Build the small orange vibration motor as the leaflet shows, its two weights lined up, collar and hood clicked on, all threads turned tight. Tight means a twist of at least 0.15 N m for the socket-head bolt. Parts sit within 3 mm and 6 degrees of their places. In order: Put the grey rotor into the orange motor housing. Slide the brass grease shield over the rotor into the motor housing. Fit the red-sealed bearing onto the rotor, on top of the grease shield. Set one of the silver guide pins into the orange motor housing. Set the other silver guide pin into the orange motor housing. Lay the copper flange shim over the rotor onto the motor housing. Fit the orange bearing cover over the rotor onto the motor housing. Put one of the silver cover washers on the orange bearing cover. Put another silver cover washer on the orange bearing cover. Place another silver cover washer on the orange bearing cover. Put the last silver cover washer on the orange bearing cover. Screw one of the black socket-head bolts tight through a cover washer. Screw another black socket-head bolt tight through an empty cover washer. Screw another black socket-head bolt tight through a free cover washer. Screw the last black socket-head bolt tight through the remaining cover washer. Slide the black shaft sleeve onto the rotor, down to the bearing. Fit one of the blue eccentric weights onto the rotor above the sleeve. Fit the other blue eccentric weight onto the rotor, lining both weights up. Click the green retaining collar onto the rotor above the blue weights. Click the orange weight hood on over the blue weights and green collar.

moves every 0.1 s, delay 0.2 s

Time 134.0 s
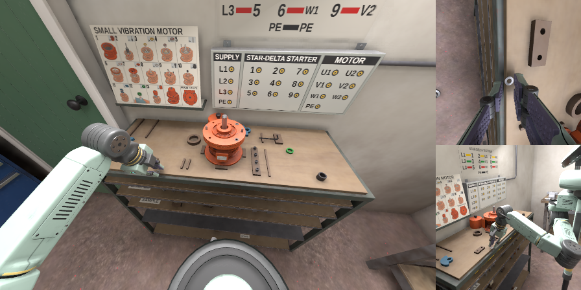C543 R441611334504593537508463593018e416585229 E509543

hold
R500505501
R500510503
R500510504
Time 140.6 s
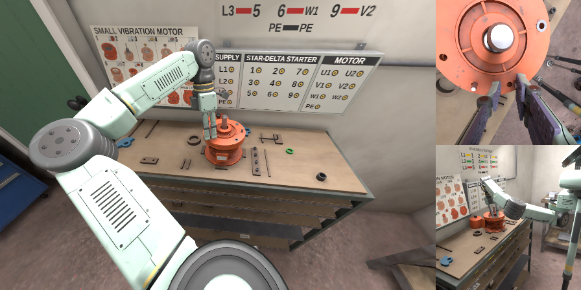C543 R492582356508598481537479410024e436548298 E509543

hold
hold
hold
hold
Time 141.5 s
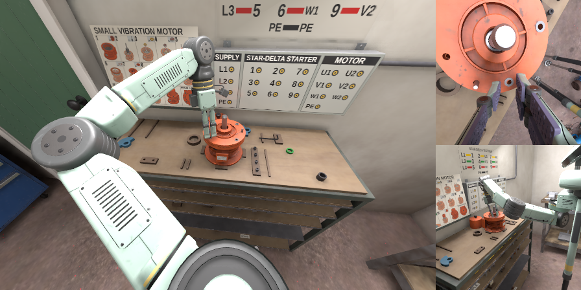C543 R491579357509598480537478410024e437547299 E509543

R476492527523520490500e482504476
R468500537528523490500
R466511541531525492500
R466522540534526494500
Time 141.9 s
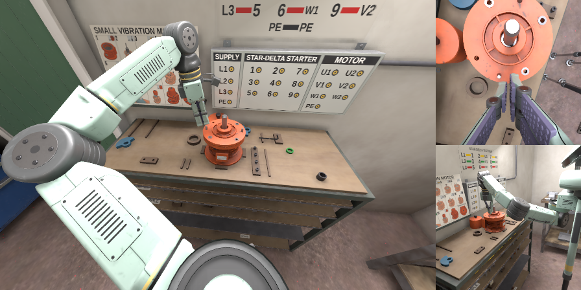C543 R482574368520598507509505401004e431550291 E509543

R470531535534524497500
R473537532534522499500
R475540530535520501500
R475541530536519503500
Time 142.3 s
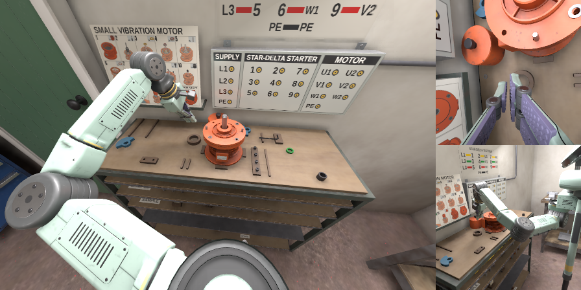C543 R469586383533584543477552418004e421575281 E509543

R476540529536517505500
R478540528535515506500
R484536524528510506500
R494528520519506504500
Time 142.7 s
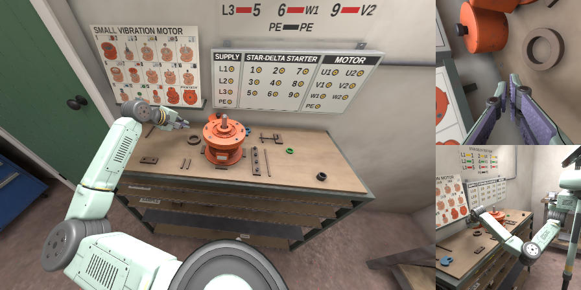C543 R458603395543556570455581463004e422606271 E509543

R506516517510503502500
R515507517
R519502518
R520501519
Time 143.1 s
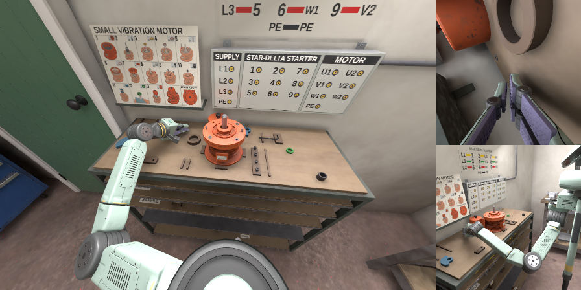C543 R459610403545545577450584481004e427617272 E509543

R520501519
R520501519
R519501518
R516501515
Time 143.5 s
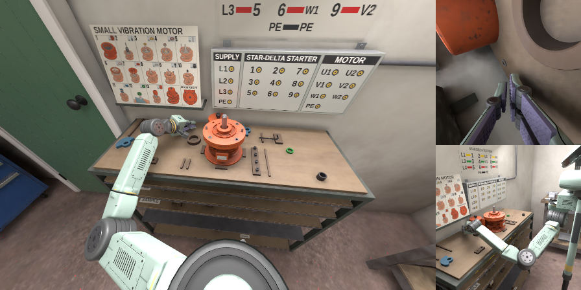C543 R467611412545545577450584480004e429615281 E509543

R509501509
hold
R500500500
hold
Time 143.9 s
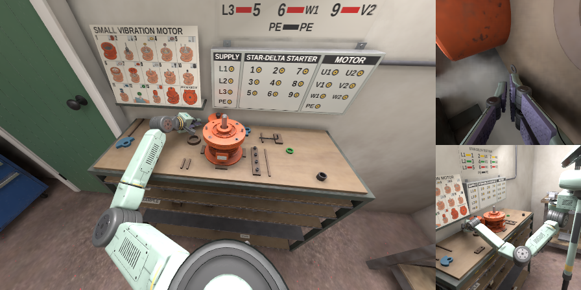C543 R471611416545545577450584480004e431613285 E509543

R501500501
R506501505
R510501508
R508504506
R502506502
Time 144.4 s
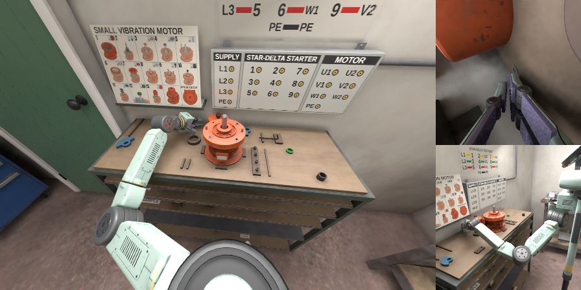C543 R474611418545545577450584480004e431613287 E509543

R500505500
R499504499
R494503494
R488502488
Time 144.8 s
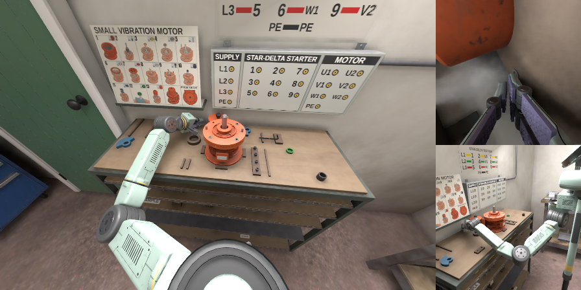C543 R474613419545545577450584480003e432614287 E509543

R484501484
R482500483
R481501482
R481501482
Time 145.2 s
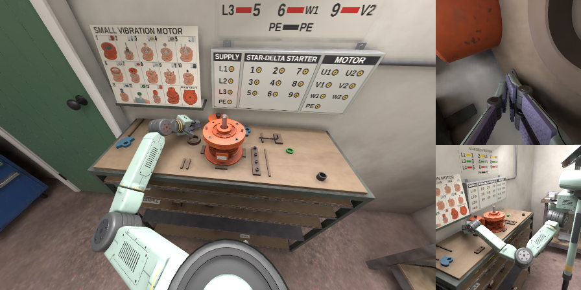C543 R468613413545545577450584480003e430616281 E509543

R482501483
R481501483
R481501483
R482501482
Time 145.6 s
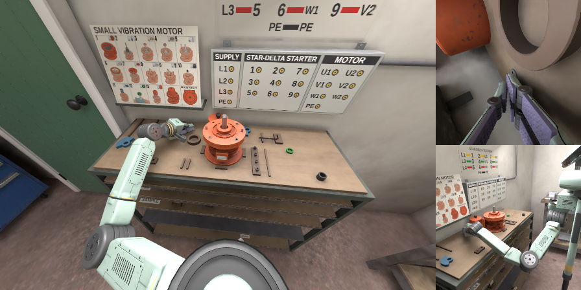C543 R460613405545545577450584480003e428618273 E509543

R482501483
R482501484
R484501485
R487501487
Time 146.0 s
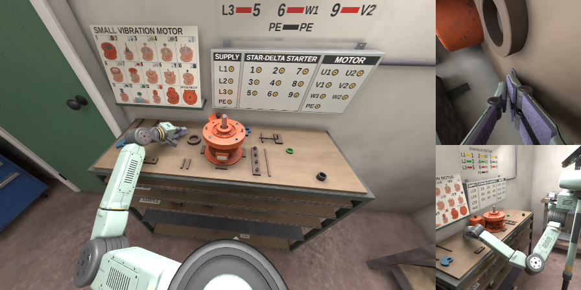C543 R453613397545545577450584480003e426619266 E509543

R489501490
R491501492
R495501496
R498500499
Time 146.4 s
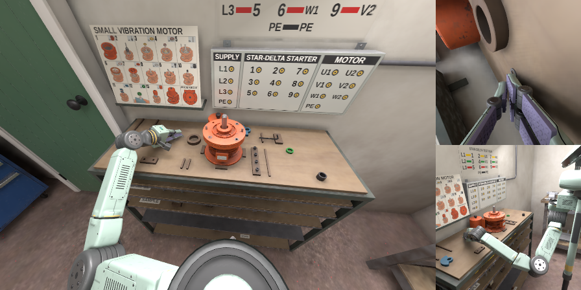C543 R448613393545545577450584480003e426620262 E509543

R499496500
R500492500
R501493500
hold
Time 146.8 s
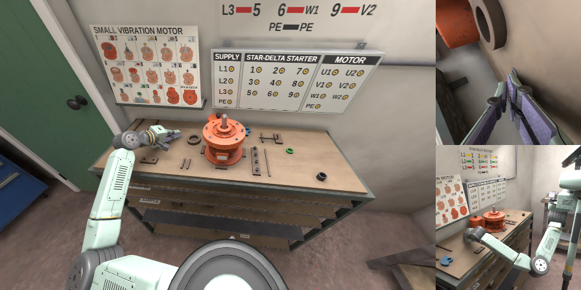C543 R447611392545545577450584480004e426619262 E509543

R500500501
hold
R500500500499499499508
R500499499493495492500
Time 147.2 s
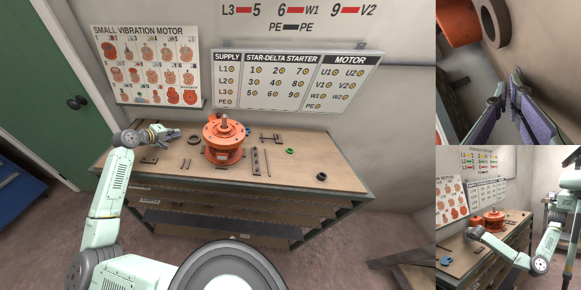C543 R447611392545545577450584480004e425619262 E509543

R500499499486491484500
R500499499479487476500
R501498499474483471500
R500498498471480469500
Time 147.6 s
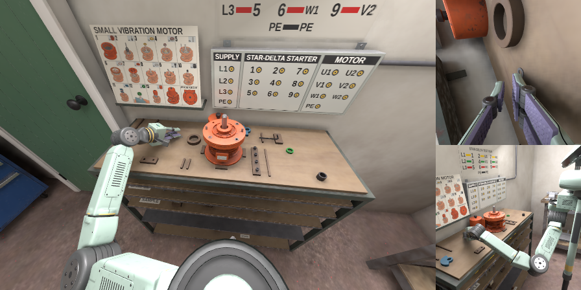C543 R448610392546549574473587459012e424615263 E509543

R501498498471480470500
R500499498471479471500
R501498498470478472500
R500498498470477473500
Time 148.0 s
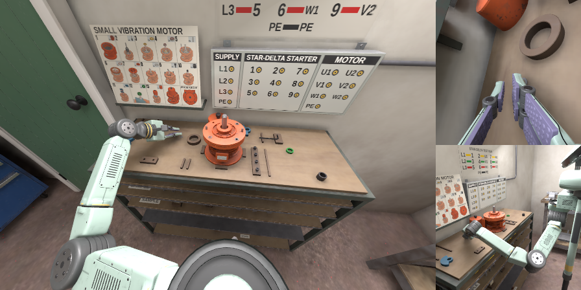C543 R448610391550557566527562426012e422608267 E509543

R500498498470477474500
R500499498470476475500
R501499498468475475500
R500498498468474477500
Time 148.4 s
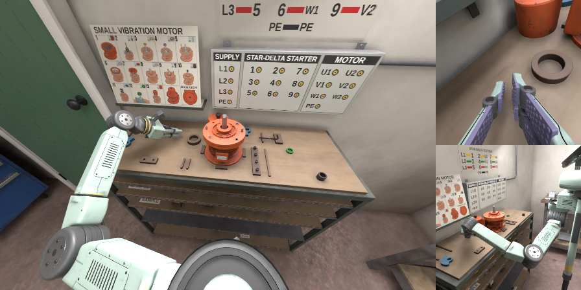C543 R448609390553563556569507428012e420600270 E509543

R500497498468474478500
R501498498469474479500
R500498498468472480500
R500498498467473482500
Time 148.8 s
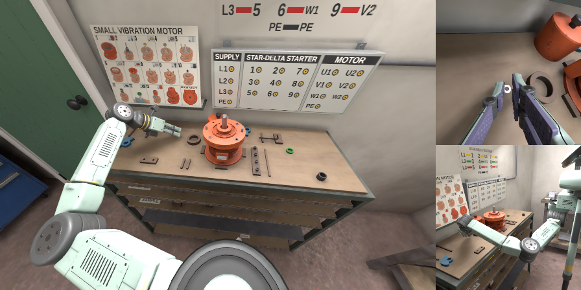C543 R448608389556569546583454468012e420591275 E509543

R501498498466472482500
R501498498466471483500
R500498498467471485500
R500498498467471486500
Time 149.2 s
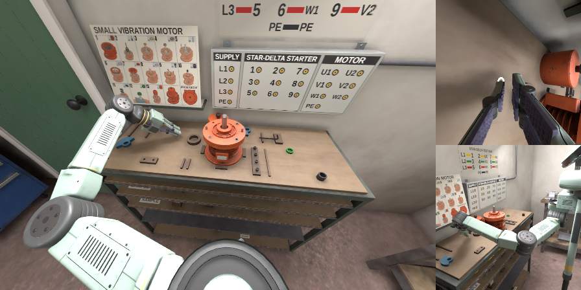C543 R448607388559573535567432530012e420582279 E509543

R501498498466471487500
R500498498466470489500
R501498499466471490500
R504503499473477493500
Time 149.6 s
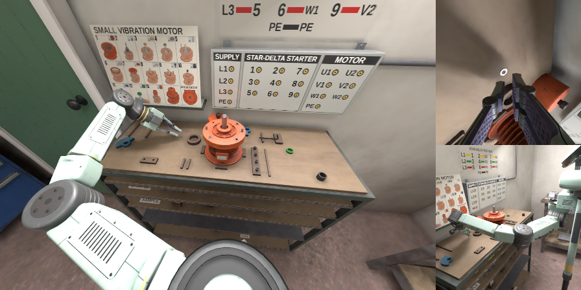C543 R449606388561575524527451583012e422574285 E509543

R507507501481483495500
R505505501490491498500
R501502500
hold
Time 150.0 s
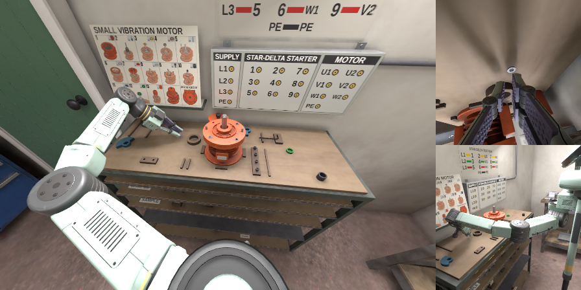C543 R450608388563576517501477597012e424571288 E509543

hold
R504503501
R507506501
R509507501
R507507501
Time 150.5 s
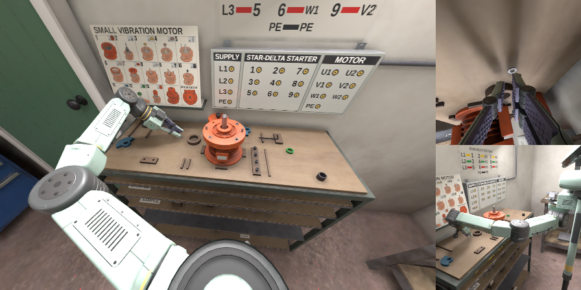C543 R451609388562576517501477597012e424572288 E509543

R504507501
R502507501
hold
R499502499
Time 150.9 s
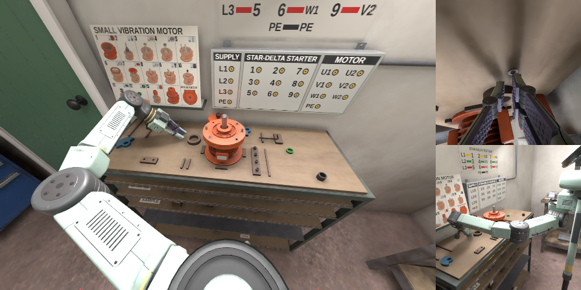C543 R454612388562576517501477597012e424573288 E509543

R496502494
R492502487
R492502479
R495502475
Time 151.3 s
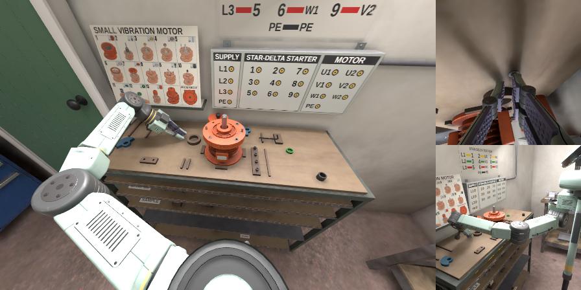C543 R453612387562576517501477597012e423574286 E509543

R496502474
R497502474
R497502474
R497502474
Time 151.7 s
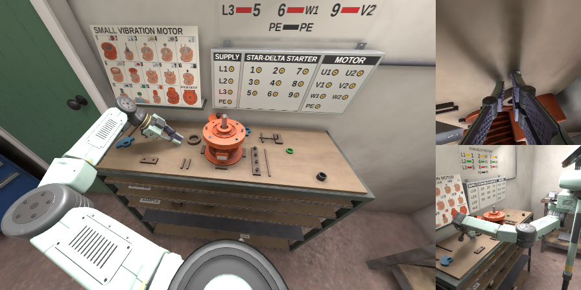C543 R451612377562576518501477597012e419574275 E509543

R497502474
R497502474
R496502473
R496502474
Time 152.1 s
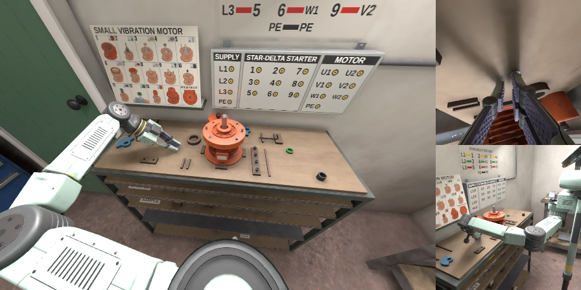C543 R450612366562576518501477597012e416574264 E509543

R497502475
R498502474
R497502474
R497502474
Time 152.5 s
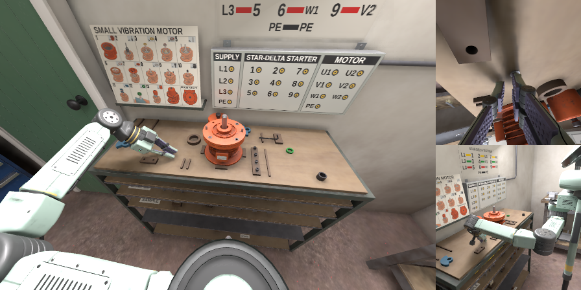C543 R449612355562576518501477597012e415574252 E509543

R497502474
R497502474
R498502477
R498502481
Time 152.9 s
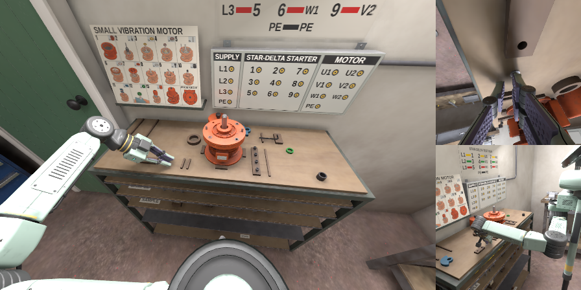C543 R448612343562576518501476597012e415575241 E509543

R498502485
R498501487
R499501489
R499501490
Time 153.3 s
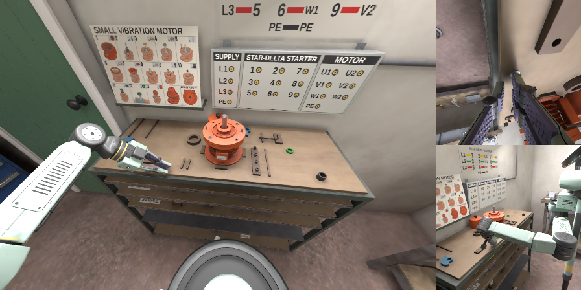C543 R447612336562576518501477597012e415575235 E509543

R499501494
R500501498500500502500
R502501499500499508500
R503501499500498514500
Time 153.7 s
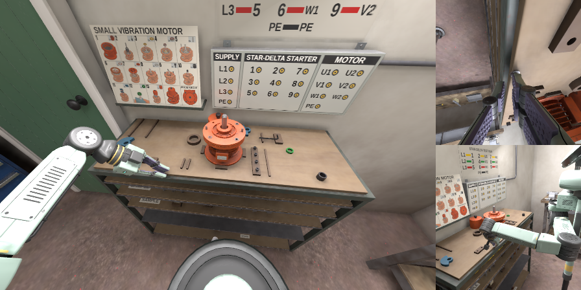C543 R447612333562576518501477597012e416575232 E509543

R504502500501498516500e502482496
R504502500502498516500e503481497
R503502500502499515500
R503501500501499515500
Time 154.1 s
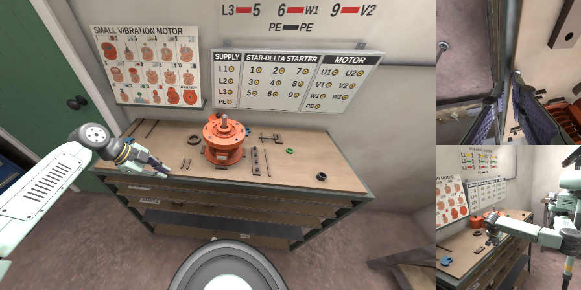C543 R449613332545587520503476597012e417567230 E509543

R502497500501499509500
R500493501501499503506
R497495501503499504500
R496499501505498508500
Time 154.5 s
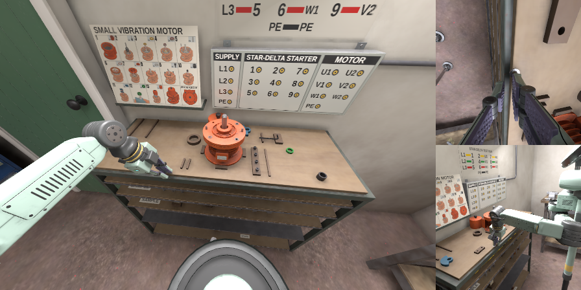C543 R450612332529593522506476597012e418559230 E509543

R494501501507497512500
R493501502509497514500
R494500502508498512500
R496500501507498509500
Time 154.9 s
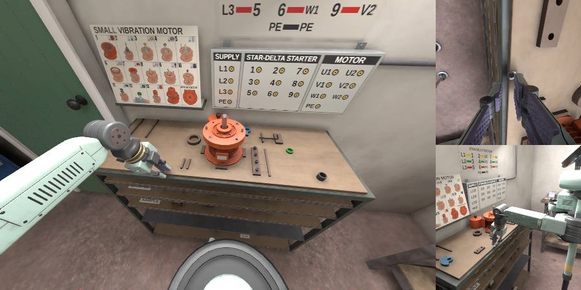C543 R447611333515594530506469595018e420555225 E509543

R497500500504499505500
R499500500
hold
hold
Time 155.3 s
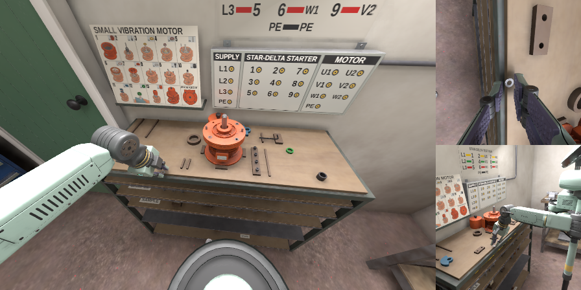C543 R446611333503593538508462592018e422553223 E509543

R500505502
R501509503
R501509503
R500507503
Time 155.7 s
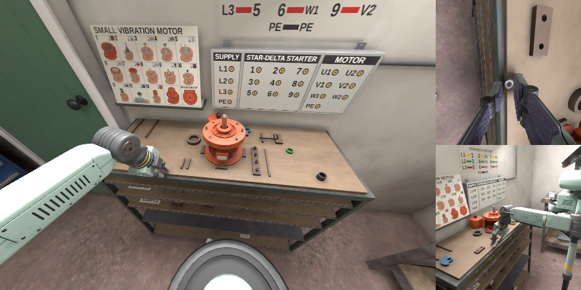C543 R446613334504593538508462592018e421553224 E509543

R500504502
hold
hold
R500501500499500500482
hold
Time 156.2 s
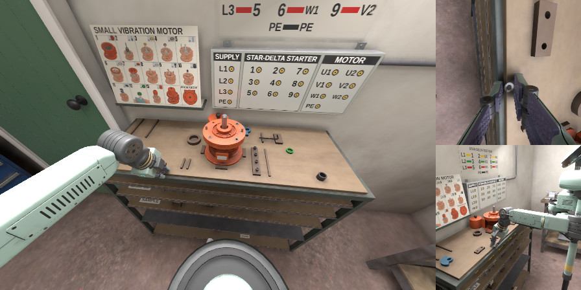C543 R446615335504593538508462592018e421554225 E509543

hold
hold
hold
hold
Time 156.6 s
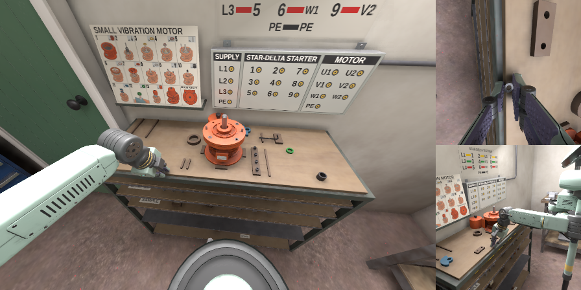C543 R446614335504593538508462592009e421554225 E509543

hold
hold
hold
hold
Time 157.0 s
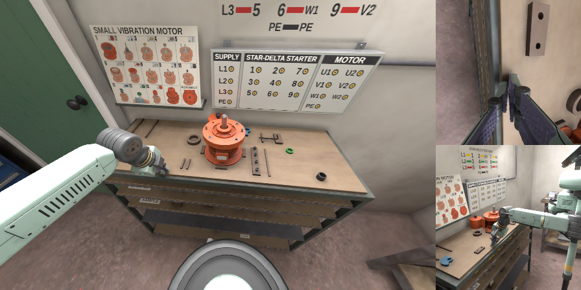C543 R446613336504592539508460591001e421554225 E509543

hold
hold
R500500495
R501491497
R508481506498502501500
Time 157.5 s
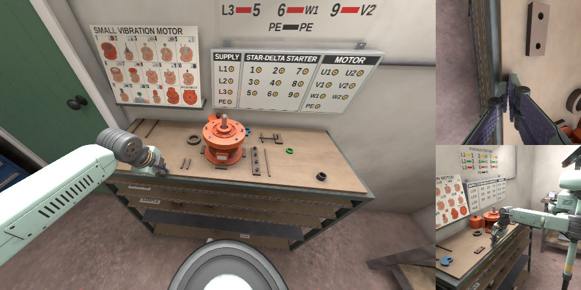C543 R446613335504592538508461592001e421554224 E509543

R517475515498504501500
R524470522497505501500
R528465526497506501500e498488543
R530463527497507501500e498495547
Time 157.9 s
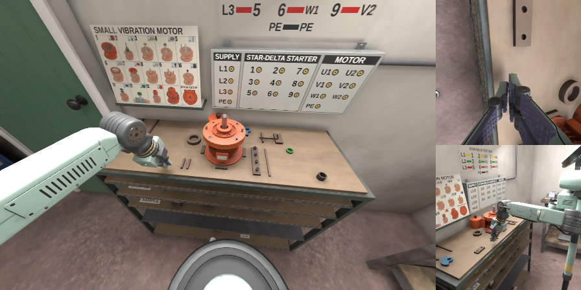C543 R452603341504594534513465593001e421547234 E509543

R530462527497507501500e500499551
R531461528497507501500e504497552
R531463528498507501500e509497555
R532468529498507501500e513497554
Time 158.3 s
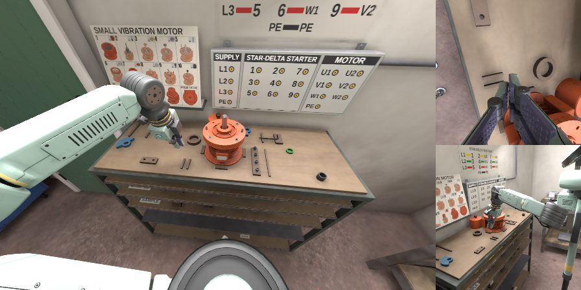C543 R465587353506595529524470593001e421545256 E509543

R535473532497508501500e518494555
R538481535497508501500e522499559
R539490535498507501500e525501555
R541497536498507501500e530499551
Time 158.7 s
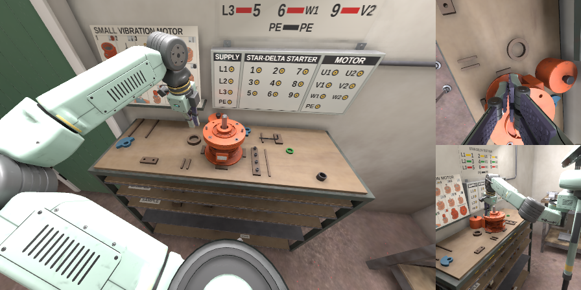C543 R480575367508597523535475590001e428544281 E509543

R538502534498507501500
R525515523499505500500
R509525509500503500500
R501518501500502500500
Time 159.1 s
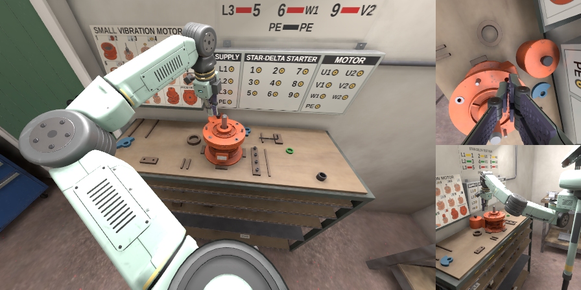C543 R495576380509598519544479588001e439544299 E509543

R499507500
R500501500
hold
hold
